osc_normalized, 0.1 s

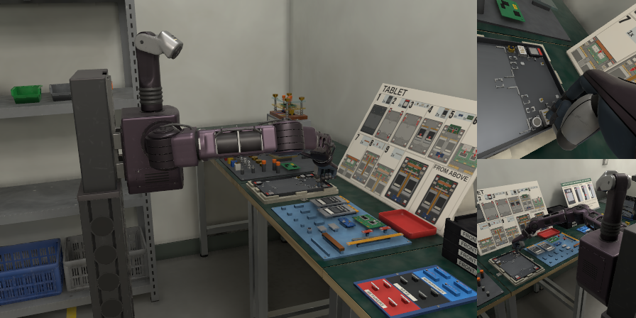R 593 67 26, -8 10 -99, 71 70 2, 0, tips 18 37 68, 15 37 104, 5 36 63, -8 34 55, -19 33 51. Base. Camera -13 -1329 565, 22 93 -28, 97 -23 -2

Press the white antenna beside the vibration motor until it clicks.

[0.000, 0.000, 0.000, 0.000, 0.000, 0.000, 1.00, 0.000, 0.000, 0.000, 0.000, 0.000, 0.000, 0.000, 0.000, 0.000, 0.000, 0.000, 0.000, 0.000, 0.000, 0.000, 0.000, 0.000, 0.000]
